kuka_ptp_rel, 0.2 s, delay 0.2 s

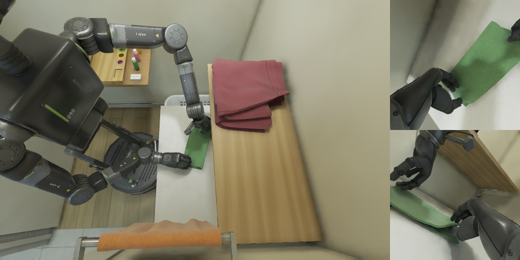R joints 14 12 -62 76 -82 -45 113, 468 18 33, 72 18 -67, 67 9 74, 9, tips 15 35 124, 20 59 125, 4 59 125, -13 58 122, -28 60 109. L joints 79 33 -119 83 63 -52 59, 474 207 47, -35 17 -92, -93 7 37, 23, tips 15 -27 124, 23 -67 125, 6 -63 125, -10 -40 65, -21 -39 59. Torso joints 385. Base. Camera 551 -192 987, -10 38 -92, 95 31 3

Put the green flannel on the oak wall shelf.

R: PTP_REL {A1 -0.99, A2 0.48, A3 -0.13, A4 1.30, A5 -0.21, A6 -0.53, A7 -0.50}
R: GRIP(24.6)
R: SET_thumb({thumb_x -0.3, thumb_y -0.4, thumb_z 0.9})
R: SET_index({index_x 0.9, index_y 0.7, index_z 1.0})
R: SET_middle({middle_x 0.3, middle_y 0.9, middle_z 1.1})
R: SET_ring({ring_x 0.0, ring_y 0.5, ring_z 0.0})
R: SET_little({little_x 0.5, little_y 1.8, little_z 0.0})
L: PTP_REL {A1 0.17, A2 1.02, A3 0.20, A4 1.43, A5 -0.85, A6 0.61, A7 0.85}
L: GRIP(34.0)
L: SET_thumb({thumb_x 0.0, thumb_y 3.0, thumb_z 0.1})
L: SET_index({index_x 0.1, index_y -2.0, index_z -0.2})
L: SET_middle({middle_x -0.1, middle_y -2.2, middle_z 0.3})
